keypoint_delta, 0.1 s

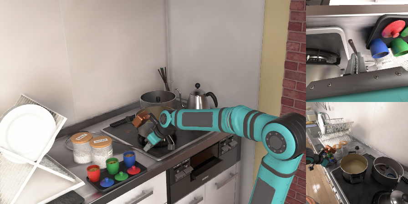R -65 791 1430, -51 78 35, -57 0 -82, 5. Camera 1711, -2 37 93, 100 5 0

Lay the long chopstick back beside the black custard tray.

R501540499495497498500497506
